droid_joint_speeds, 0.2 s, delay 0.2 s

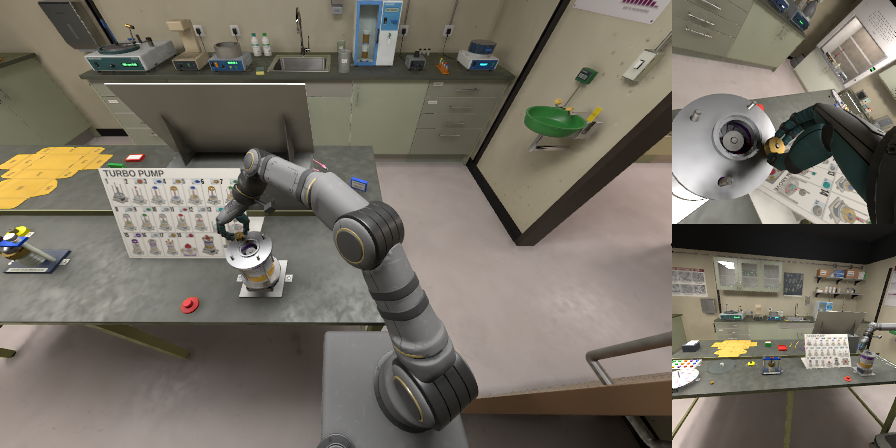R joints -30 43 19 61 27 67 -80, 392 428 198, -2 4 -100, -40 91 4, 20, tips 12 23 104, 20 56 105, 6 55 104. Torso joints 570. Base. Head 0 50. Camera 18 159 687, 64 0 -77, 0 -100 0

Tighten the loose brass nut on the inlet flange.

[-1.36, -0.44, -1.20, 0.59, -1.21, -0.93, 2.96, 0.94, 0.000, 0.000, 0.000, 0.000, 0.000, 0.000, 0.000, 0.000, 0.000, 0.000, 0.000, 0.000, 0.00, 0.00, 0.00]
